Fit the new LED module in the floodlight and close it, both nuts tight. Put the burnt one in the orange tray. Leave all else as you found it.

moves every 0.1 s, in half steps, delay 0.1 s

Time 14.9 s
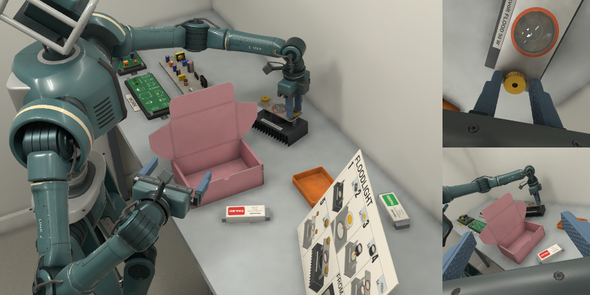C538 R464720515531512594594512468110e395766476 L537795664500600500563500578035e465734686

L500500500500586498500
L500500500500608498500
L500500500500612496500
L500500498500614496500
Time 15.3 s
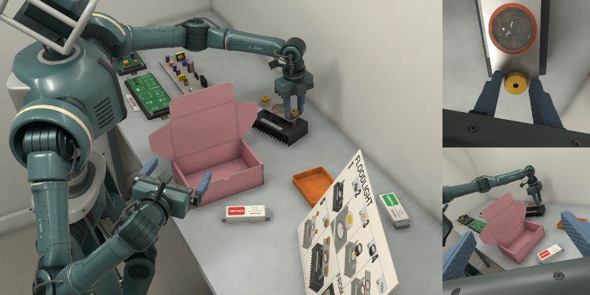C538 R464720515531512594594512468110e395766476 L537795664500600500589500546035e465734686

L500500500502612498500
L500498500502614498500
L500500500500612498500
L500500500500612496500
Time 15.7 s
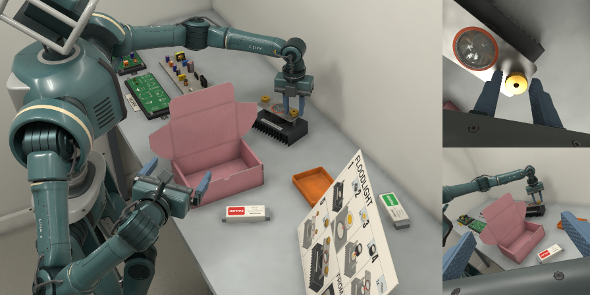C538 R464720515531512594594512468110e395766476 L537795663500600500589500455035e465733686

L500500500500614496500
L500500500500612498500
L500500500500612498500
L500500500500614498500
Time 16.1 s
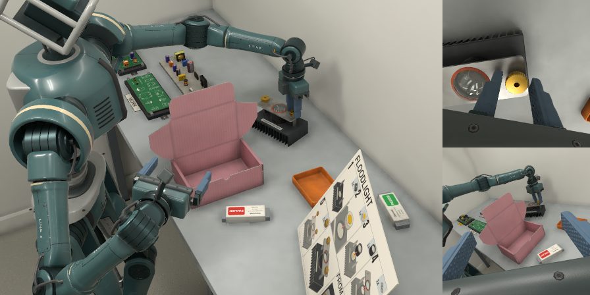C538 R464720515531512594594512468110e395766476 L537795664500600500528500404035e465732687

L500500500500614498500
L500500500500612498500
L500500500500614498500
L500500500500614496500
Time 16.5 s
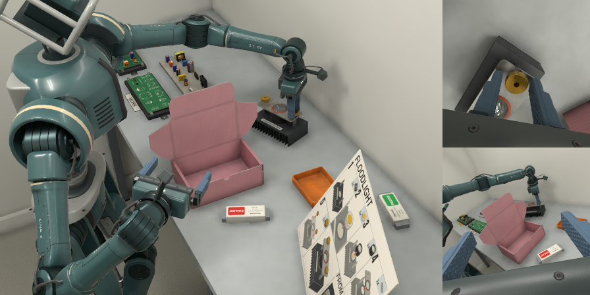C538 R464720515531512594594512468110e395766476 L537795664500600500457500410035e466731686

L500500500500612496500
L500500500500612498500
L500500500500612498500
L500500498500612498500
